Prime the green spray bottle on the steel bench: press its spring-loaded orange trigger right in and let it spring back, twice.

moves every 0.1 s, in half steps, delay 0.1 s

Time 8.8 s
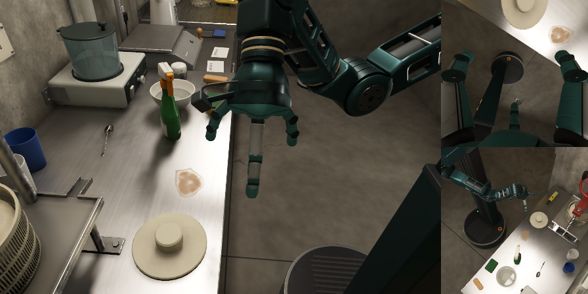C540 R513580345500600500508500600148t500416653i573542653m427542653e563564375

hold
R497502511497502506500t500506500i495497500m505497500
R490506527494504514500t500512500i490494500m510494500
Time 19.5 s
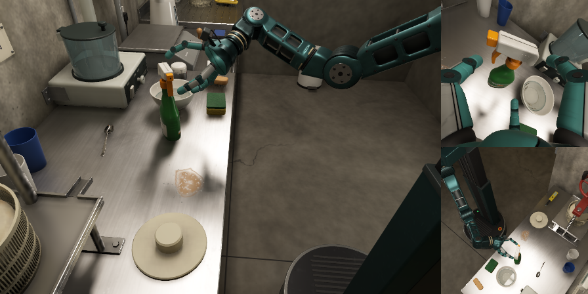C540 R479589435416553491492504600122t500431652i560535652m440535653e581580426

R581450507
R562462506
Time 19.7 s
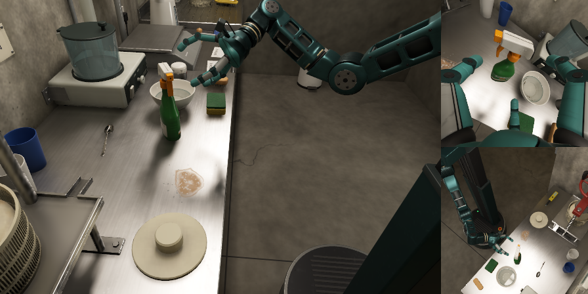C540 R485585435415553492492504600122t500431652i560535652m440535653e583582426

R541476504
R517486503
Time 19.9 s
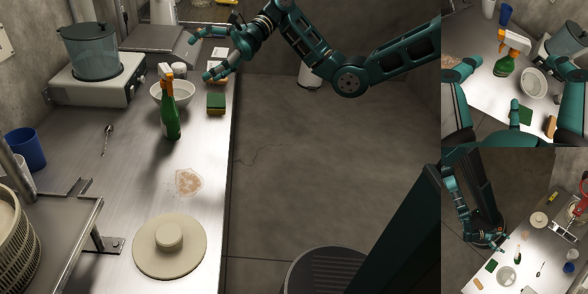C540 R491581436415553492492504600122t500431652i560535652m440535653e586584427

R504496501
hold
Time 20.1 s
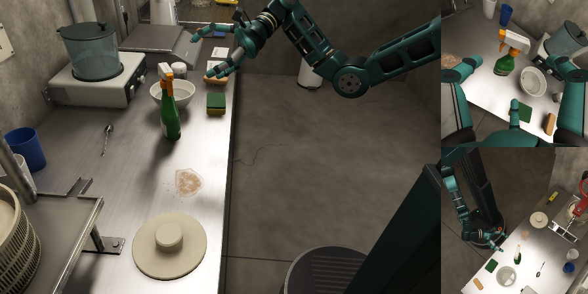C540 R493580436415553491492504600122t500431652i560535652m440535653e587584427

R500500500
hold
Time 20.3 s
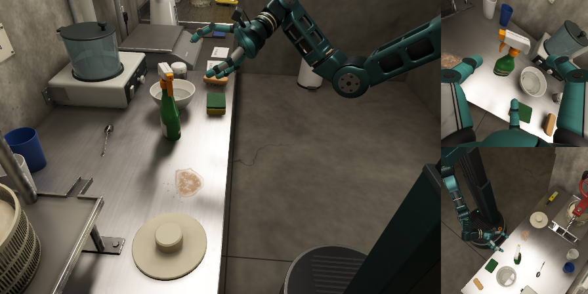C540 R492580436416553491492504600122t500431652i560535652m440535653e587584427

hold
hold
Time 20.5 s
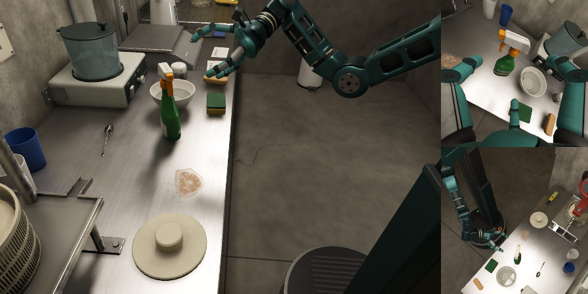C540 R493580436416553491492504600122t500431652i560535652m440535653e587584427

hold
hold
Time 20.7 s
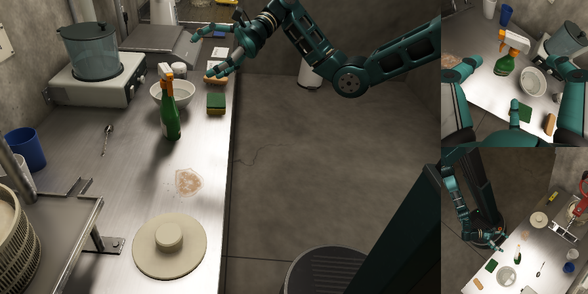C540 R493580436416553491492504600122t500431652i560535652m440535653e587584427

hold
hold
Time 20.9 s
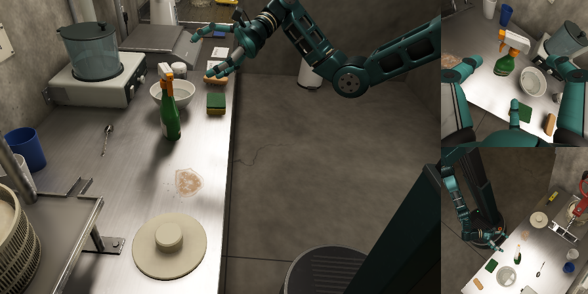C540 R492580436416553491492504600122t500431652i560535652m440535653e587584427

done
